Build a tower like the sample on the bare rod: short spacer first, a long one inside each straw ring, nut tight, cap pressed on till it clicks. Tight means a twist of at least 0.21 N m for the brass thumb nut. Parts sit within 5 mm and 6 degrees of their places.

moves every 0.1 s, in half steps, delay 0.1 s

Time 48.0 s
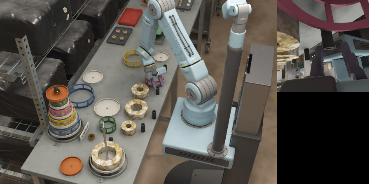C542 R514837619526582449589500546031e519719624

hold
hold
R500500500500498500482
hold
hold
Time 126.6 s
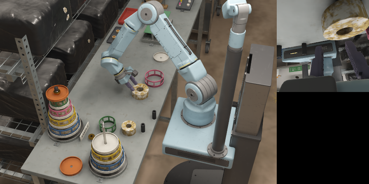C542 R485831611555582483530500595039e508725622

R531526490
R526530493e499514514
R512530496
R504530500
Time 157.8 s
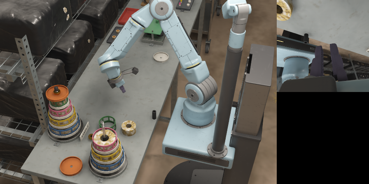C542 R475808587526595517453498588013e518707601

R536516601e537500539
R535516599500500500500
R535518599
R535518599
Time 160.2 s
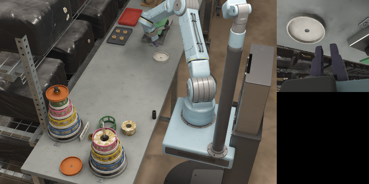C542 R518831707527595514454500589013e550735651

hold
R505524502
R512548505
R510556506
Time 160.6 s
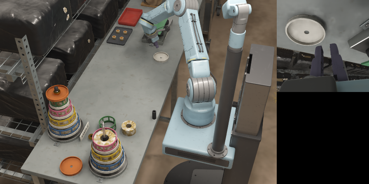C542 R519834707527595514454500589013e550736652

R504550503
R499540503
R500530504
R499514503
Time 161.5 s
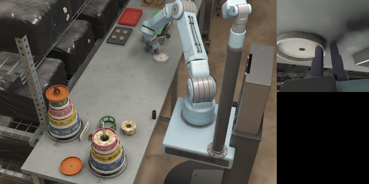C542 R520846708527595514454500589013e548744656

hold
hold
hold
hold
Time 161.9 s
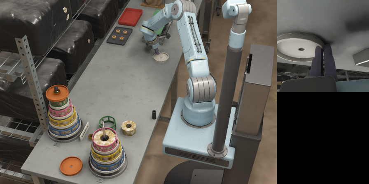C542 R520846708528595514454501589003e548744656

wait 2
R495484487
R491468471e505468484
R483454446500502500500e503452471
R478450428500506500500e495442462
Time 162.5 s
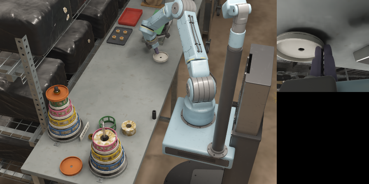C542 R519842705528595514454500589003e548741654

R471446416500508500500e490438456
R471448411500508500500e488440452
R470450409500508500500e487444450
R469452408499508498500e487450450
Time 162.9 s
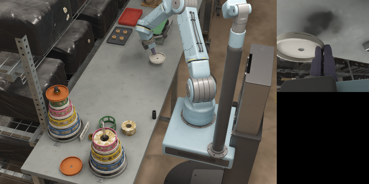C542 R513831687528595513458499591003e547727645

R469452408497508499500
R469454408498508501500
R468456406500508500500
R469458408499508498500
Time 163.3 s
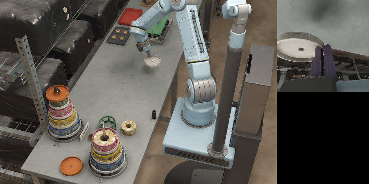C542 R507820667529595512464500593003e544716633

R469458408497508499500e491464453
R469458408498508501500e494468454
R468460406500508500500e491470448
R467460404500508500500e488472448
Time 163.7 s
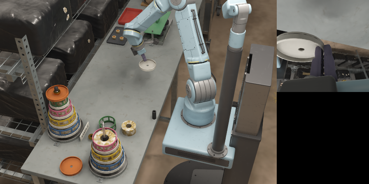C542 R500811647530595510469500595003e541708621

R468462406499508498500e490474451
R468462406497508499500
R466464402498508501500
R470464405500508500500
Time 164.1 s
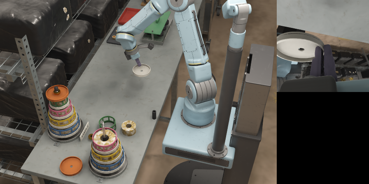C542 R493803625530595508475500597003e539702610

R467464404500508500500
R466466402498508501500
R467468404498508501500e486494474
R469470403499510498500
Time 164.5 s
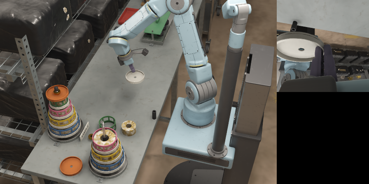C542 R486795604530595506481499598003e536699599

R467470404499508498500
R466472402500508500500
R468472401498508501500
R468474401498508501500
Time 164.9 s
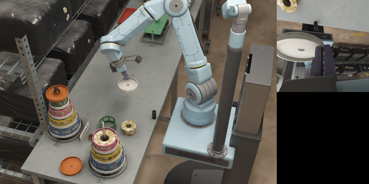C542 R478788582531595505488499599003e531698593

R466476402500508500500e460512485
R466478402499508498500e454516486
R465480401497508499500e451516481
R466482398498508501500e450518474
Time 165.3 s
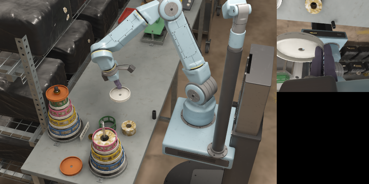C542 R471783561531595502494500600003e523700589

R466484398500508500500e446520470
R467486400500508500500e445524466
R468488401500508500500e446526463
R469492408498508501500e448526462
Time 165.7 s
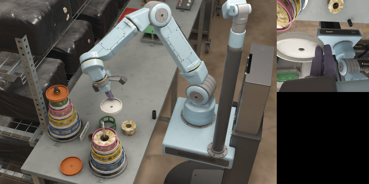C542 R464779538531595500500500600003e511705582

R475496427e459522465
R484498449500502500500e473518474
R491500475500502500500
R496500493
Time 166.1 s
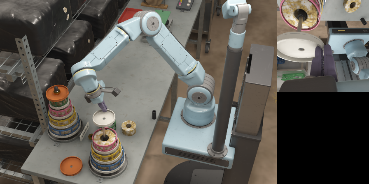C542 R459777522531595499504500600003e502710574

hold
hold
hold
R498500501
R496502500
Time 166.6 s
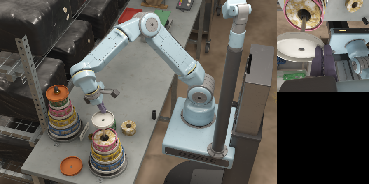C542 R458777521531595499504500600003e501710574

R497508499
R499512498
R500512500
R498516501
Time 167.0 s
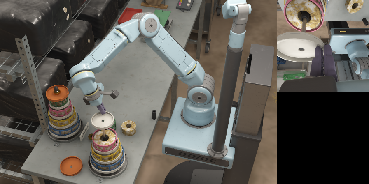C542 R458779521531595499504500600003e501711574

R500528500
R500540500
R500556500
R500564500
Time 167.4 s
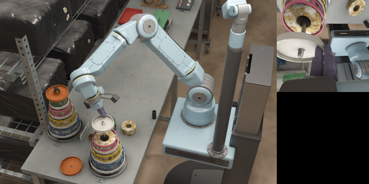C542 R457785521531595499504500600003e498713574

R500560500
R500548500
R500532500
R500520500
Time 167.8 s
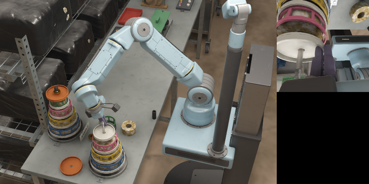C542 R457798521531595499504500600003e494717574

R500508500
hold
R500500500
hold
R500500500500500500510
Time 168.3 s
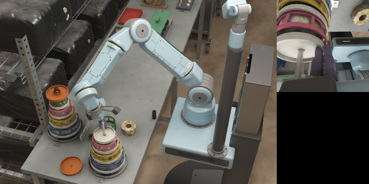C542 R457800521531595499504500600003e493718574

R501500497500500500507
R500500496
hold
hold
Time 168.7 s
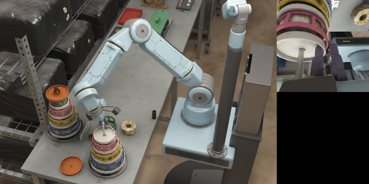C542 R457801520531595499504500600013e493718574

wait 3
R500482500
R501468502
R506476511
R509496522
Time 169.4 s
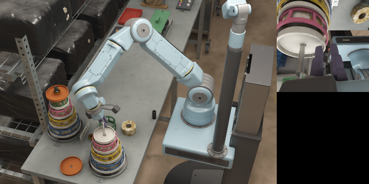C542 R457797520531595499504500600013e494716574

R517520541500504496500
R523538556499510489540
R526554566499514485540e492516549
R529562568499516480540e485524553
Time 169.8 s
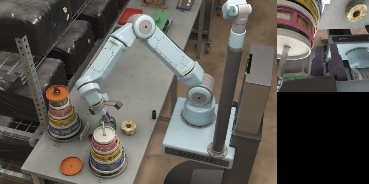C542 R461800529534594497508500600014e496715579

R529570568498518479540e481530553
R527572563497518481535e478536552
R525576555497518481500
R522576545497516481500
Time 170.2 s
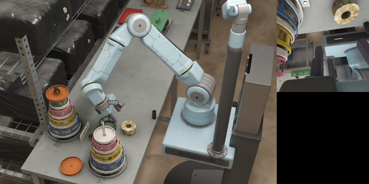C542 R467815543547588490521500598066e492722591

R514564526498510488500
R506548515499506494500
R503526505
R500508500
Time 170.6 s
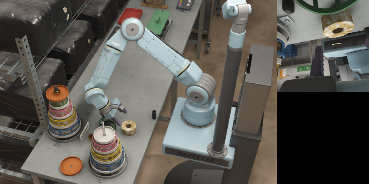C542 R471830550554582484529499596072e486731597

R499500498500500500500
hold
hold
hold
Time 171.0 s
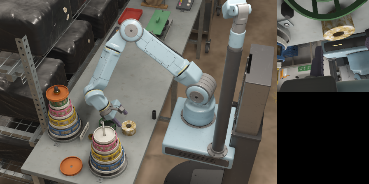C542 R471831550555582484530499596072e486732597

R510514497
R518530495
R521534493
R520530494
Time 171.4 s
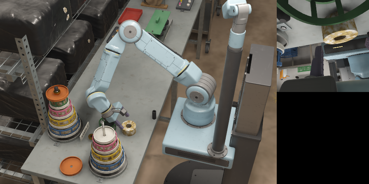C542 R473835549555582484530499596072e485733597

R518522495e492516506
R512518496e493512508
R510516497e494508501
R512514496
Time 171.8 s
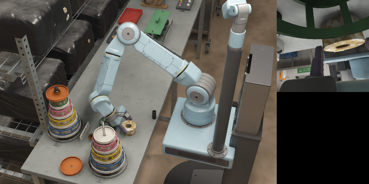C542 R476840548554582484530499596072e483736598

R508508498
hold
hold
R500500500500500500492
hold
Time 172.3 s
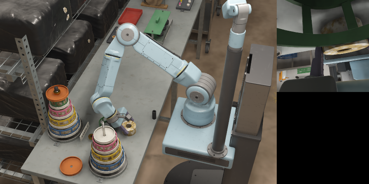C542 R478841548555582484530499596072e482737598

hold
hold
R500496500
R500474500500500500495
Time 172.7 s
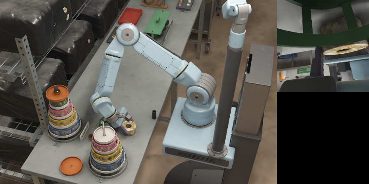C542 R478841548554582484530499596068e482737598

R499448498
R496422493
R492404486
R488394477e545444487
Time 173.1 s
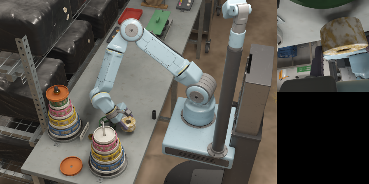C542 R477831547554582484530499595068e487730597

R487394471
R485398467
R481398460
R478400455
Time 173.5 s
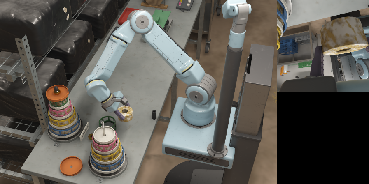C542 R475808542554582484530499595068e497718593

R476404450e513482473
R473408444
R469414437
R465424426
